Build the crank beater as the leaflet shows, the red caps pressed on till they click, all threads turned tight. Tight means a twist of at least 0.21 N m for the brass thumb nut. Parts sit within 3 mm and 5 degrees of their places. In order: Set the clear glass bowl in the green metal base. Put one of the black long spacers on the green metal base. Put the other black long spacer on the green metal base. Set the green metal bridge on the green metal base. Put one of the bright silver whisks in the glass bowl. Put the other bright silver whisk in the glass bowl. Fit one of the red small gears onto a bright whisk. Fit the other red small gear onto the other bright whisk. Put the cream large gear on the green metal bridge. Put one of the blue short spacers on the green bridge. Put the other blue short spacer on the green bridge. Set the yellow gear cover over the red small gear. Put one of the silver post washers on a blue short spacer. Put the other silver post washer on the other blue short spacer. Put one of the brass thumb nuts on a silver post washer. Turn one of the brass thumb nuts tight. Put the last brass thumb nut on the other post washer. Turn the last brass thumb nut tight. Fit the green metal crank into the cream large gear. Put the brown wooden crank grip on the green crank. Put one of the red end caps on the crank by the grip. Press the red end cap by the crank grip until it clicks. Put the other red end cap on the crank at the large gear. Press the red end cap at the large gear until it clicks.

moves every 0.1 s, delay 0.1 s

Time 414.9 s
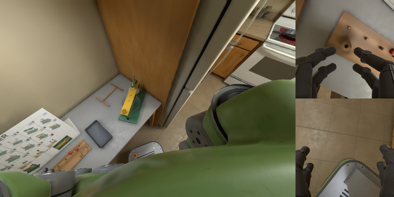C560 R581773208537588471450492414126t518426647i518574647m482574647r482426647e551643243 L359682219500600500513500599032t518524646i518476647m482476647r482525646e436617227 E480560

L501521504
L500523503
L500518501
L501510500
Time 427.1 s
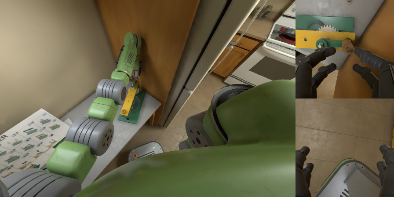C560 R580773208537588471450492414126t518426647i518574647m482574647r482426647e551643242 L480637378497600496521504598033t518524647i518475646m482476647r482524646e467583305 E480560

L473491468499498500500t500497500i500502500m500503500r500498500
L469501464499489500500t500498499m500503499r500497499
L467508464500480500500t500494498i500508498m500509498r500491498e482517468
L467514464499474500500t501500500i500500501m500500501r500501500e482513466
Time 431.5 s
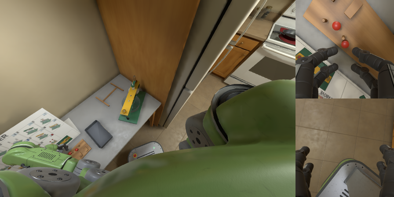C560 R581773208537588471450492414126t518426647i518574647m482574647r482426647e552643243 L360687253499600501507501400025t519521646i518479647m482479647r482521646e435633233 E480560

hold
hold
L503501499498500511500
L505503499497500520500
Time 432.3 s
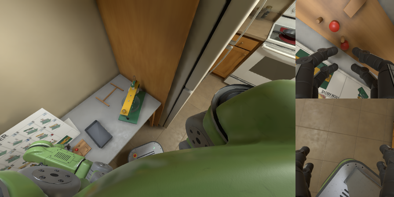C560 R580773208537588471450492414126t518426647i518574647m482574647r482426647e551643243 L361691253476597498507499400025t519521646i518479647m482479647r482521646e447637230 E480560

L499510500t500496500i500505500m500505500r500495500
L500504500t500496500i500505500m500505500
Lt500496500i500505500m500505500r500495500
L501500500t500496500i500505500m500505500r500495500
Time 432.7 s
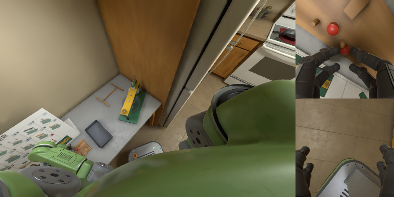C560 R581773208537588471450492414126t518426647i518574647m482574647r482426647e552643243 L361695253476597498507499400017t519517646i518483647m482484647r482517646e449637229 E480560

Lt500498500i500502500m500505500r500495500
Lt500501500i500500499m500505500r500495500
Lm500505500r500495500
Lm500505500r500495500
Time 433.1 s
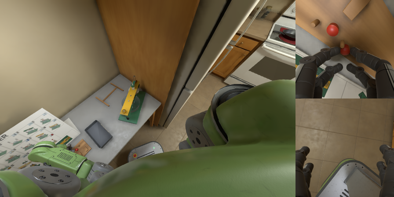C560 R581773208537588471450492414126t518426647i518574647m482574647r482426647e551643243 L361695253476597498507499400016t519517647i518484647m482490647r482511647e449637230 E480560

Lm500505500r500495500
Lt500499499m500501499r500499499
Lt500495498i500507498m500506497r500494497
Lt500491497i500512496m500512494r500489494
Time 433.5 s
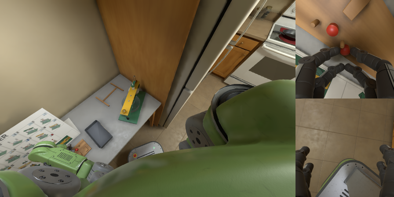C560 R581773208537588471450492414126t518426647i518574647m482574647r482426647e551643243 L361695253476597498507499400016t519516646i518484646m482493647r482507646e449637230 E480560

Lt500490497i500514495m500513494r500487494
L500498500m500513494
L500493500i500514495r500487494
L500487500t500490496m500513493
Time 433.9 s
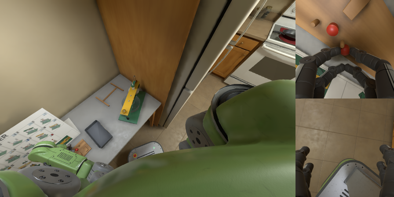C560 R581773208537588471450492414126t518426647i518574647m482574647r482426647e551643243 L361694253476597498507499400013t519515646i518486646m482495646r482506645e449637230 E480560

L500484501i500514494m500514493
L501486501i500515494r500486494
L501491500r500486493
L501496500
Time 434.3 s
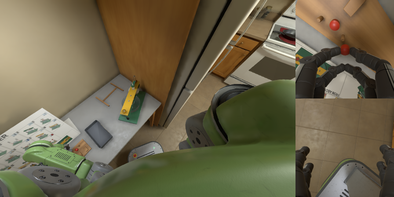C560 R581773208537588471450492414126t518426647i518574647m482574647r482426647e551643243 L361689253476597498507499400013t519515646i518486646m482495646r482506646e448637230 E480560

L500499500
hold
hold
hold
L510495511500504500500
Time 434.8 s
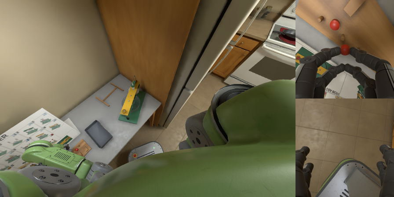C560 R581773208537588471450492414126t518426647i518574647m482574647r482426647e551643243 L361688253476597498507499400013t519515646i518486646m482495646r482506645e448636230 E480560

L520489523500508500500
L529484533500513499500
L533482538500515499500
L535481541500516499500
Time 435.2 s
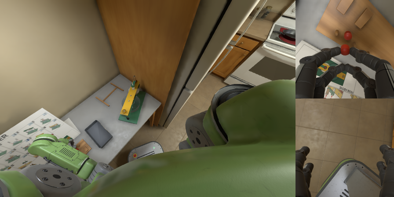C560 R581773208537588471450492414126t518426647i518574647m482574647r482426647e551643243 L370684263476597500494499400013t519515646i518486646m482495646r482506645e452636229 E480560

L536482542501516499500
L535482542501516499500
L535481542500517498500
L535481541500517498500
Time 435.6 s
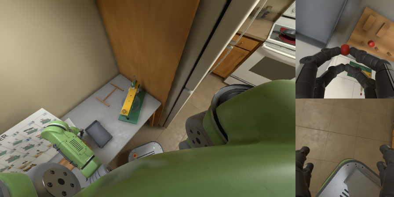C560 R581773208537588471450492414126t518426647i518574647m482574647r482426647e551643243 L384676280477597506472499404013t519515646i518486646m482495646r482506645e454634227 E480560

L536481542500517499500
L536482542500516499500
L536481542500516498500
L535481541500516498500
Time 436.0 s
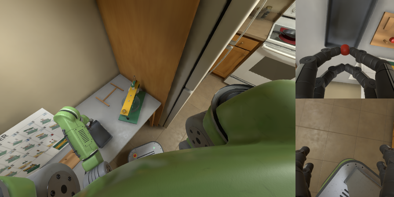C560 R581773208537588471450492414126t518426647i518574647m482574647r482426647e551643243 L399668297480598510451499413013t519515646i518486646m482495646r482506645e451632229 E480560

L535481542500517499500
L535481542500517499500
L535481542500516499500
L535481541500516498500
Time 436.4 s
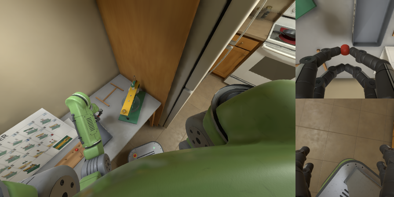C560 R581773208537588471450492414126t518426647i518574647m482574647r482426647e551643243 L413661314484598513432498427013t519515646i518486646m482495646r482506645e448629237 E480560

L535481541500516498500
L535480541500516499500
L535480541500516499500
L535480541500517499500
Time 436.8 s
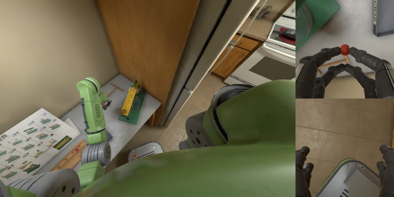C560 R581773208537588471450492414126t518426647i518574647m482574647r482426647e551643243 L428653331488598515417498444013t519515646i518486646m482495646r482506645e447624250 E480560

L535481541500517499500
L535481541500516499500
L534481541500516499500e509477536
L534481541500516500500
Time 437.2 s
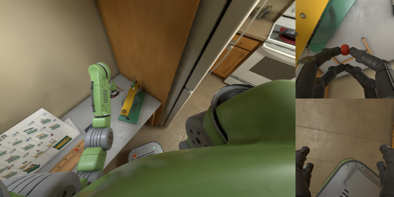C560 R581773208537588471450492414126t518426647i518574647m482574647r482426647e551643243 L443645347492598516407499464013t519515646i518486646m482495646r482506645e450617266 E480560

L535480541500516500500
L535480541500516499500
L534480541500516499500
L534481541501517499500
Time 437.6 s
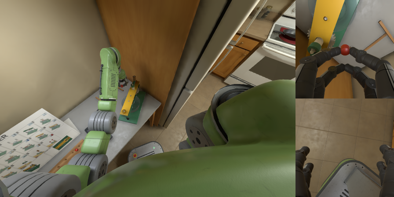C560 R580773208537588471450492414126t518426647i518574647m482574647r482426647e551643243 L457638364496599516401498486013t519515646i518486646m482495646r482506645e454606281 E480560

L534481541501517499500
L534483540501516500500
L532485538500515500500
L526495531501512500500
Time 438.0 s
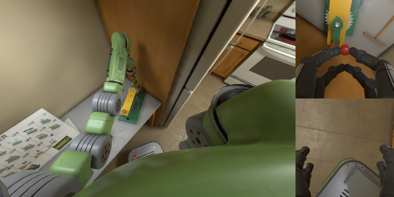C560 R580773208537588471450492414126t518426647i518574647m482574647r482426647e551643243 L472631381500599515400498509013t519515646i518486646m482495646r482506645e460592296 E480560

L518503522501509499500
L508507511
hold
hold
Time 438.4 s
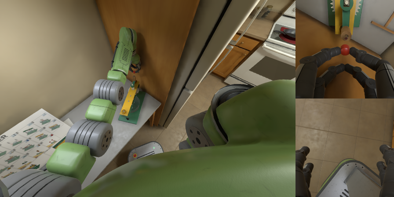C560 R580773207537588470450492414126t518426647i518574647m482574647r482426647e551643242 L478631389502599514402499520013t519515646i518486646m482495646r482506645e464582304 E480560

L497499499501500500500
hold
L499501498
L497506492500500499500
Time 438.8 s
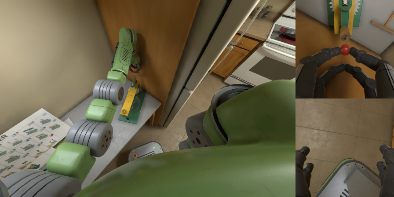C560 R580773208537588471450492414126t518426647i518574647m482574647r482426647e551643243 L478631389502599515402499520013t519515646i518486646m482495646r482506645e464582305 E480560

L495510487500500498500
L495509489
hold
L500502498
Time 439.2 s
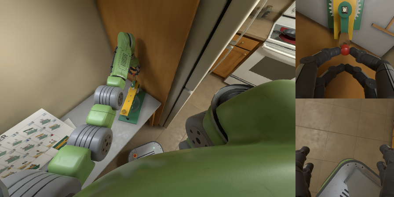C560 R580773208537588471450492414126t518426647i518574647m482574647r482426647e551643243 L477635386504599515402500520013t519515646i518486646m482495646r482506645e463588302 E480560

L500505498
L500508498
L499507498
L499506497
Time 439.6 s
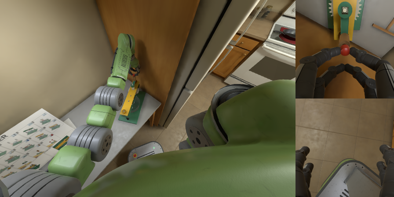C560 R580773208537588471450492414126t518426647i518574647m482574647r482426647e551643243 L477636386504599515402500520012t519515646i518486645m482495646r482506645e463589302 E480560

L499505497499500500500
hold
hold
hold
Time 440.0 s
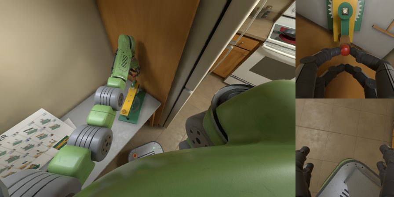C560 R580773208537588471450492414126t518426647i518574647m482574647r482426647e551643243 L477638386503599514402500520012t518515646i518486646m482495646r482506645e463589302 E480560

hold
Lt500493497i500509497m500509496r500491496
Lt500499500i500502500m500502500r500498500
Lt500501500i500499500m500499500r500501500
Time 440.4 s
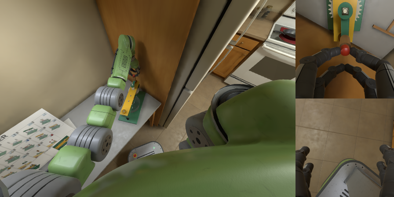C560 R580773208537588471450492414126t518426647i518574647m482574647r482426647e551643243 L477638386503599514402500520013t518515646i518486646m482495646r482506646e463589302 E480560

Lt500502500i500499500m500499500r500501500
Li500498499m500498499r500502499
Lt500502500i500498500m500498500r500502500
Lt500505500i500495500m500491500r500509500
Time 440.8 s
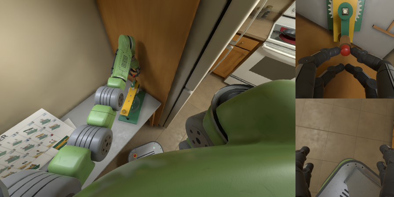C560 R580773208537588471450492414126t518426647i518574647m482574647r482426647e551643243 L477638386503599514402500520017t518517646i518484646m482492646r482508646e463590301 E480560

Lt500504500m500489500r500510500
Lt500501500i500498500m500490500r500509500
Lr500505501
L499498499
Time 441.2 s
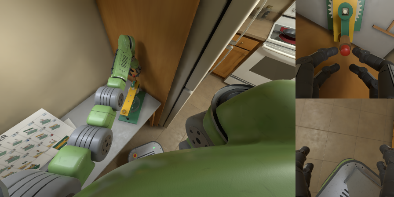C560 R580773208537588471450492414126t518426647i518574647m482574647r482426647e551643243 L477638386503599514402500520025t518521646i518480646m482482646r482518646e463590301 E480560

L499494500
L499490500
L500488500
L500489499
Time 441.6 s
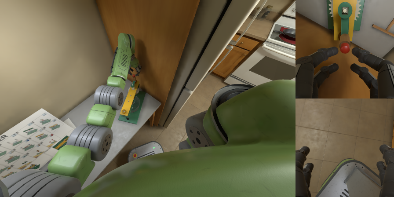C560 R580773208537588471450492414126t518426647i518574647m482574647r482426647e551643243 L477635386504599514402501520024t518520646i518480646m482480646r482520647e463588302 E480560

L500493499
hold
hold
Lt500496500i500503500m500504500r500495500
L499499498i500504501
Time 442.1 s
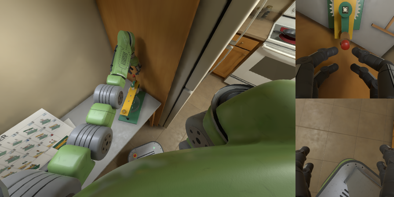C560 R580773208537588471450492414126t518426647i518574647m482574647r482426647e551643243 L477633386503599514402500520024t518520646i518480646m482480646r482520647e463587302 E480560

Lt500495501m500504501r500495500
Lt500496500i500504500m500504500r500494500
Lt500495500i500506500m500505500r500495500
Lt500495500m500505500
